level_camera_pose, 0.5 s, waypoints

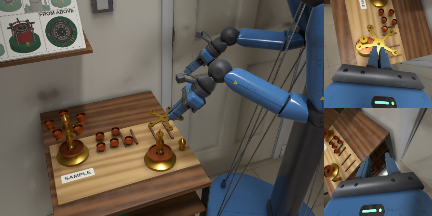R 116 688 1229, -71 71 2, 23 21 95, 42. L 38 668 886, -64 77 1, -1 -2 100, 9. Base. Camera 845, 0 59 81, 100 0 0
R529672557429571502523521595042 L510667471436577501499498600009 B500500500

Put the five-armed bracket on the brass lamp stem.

L506667459436577493490500599000
